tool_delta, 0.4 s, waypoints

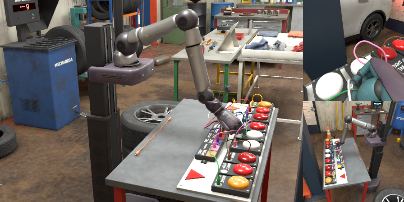R 400 697 1553, 57 80 20, 31 1 -95, 1, tips 12 35 125, 16 56 127, 6 45 63, -10 43 56, -22 42 50. Base. Camera 764, -1 33 94, 100 2 0

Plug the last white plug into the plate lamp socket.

R495479497500500500499t503514496i502485495m500500501r500500500l500500500 B500500500
